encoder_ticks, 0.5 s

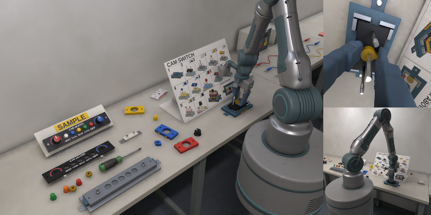R joints 19 32 130 11 12 51, 438 -131 43, 11 0 -99, 98 15 11, 27. Torso joints 169. Base. Camera -496 857 956, 69 -41 -59, -51 -86 0
2266,2417,3529,2178,2182,2629,27,169,0,0,2048

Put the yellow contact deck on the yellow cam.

2264,2417,3528,2177,2177,2632,38,169,0,0,2048
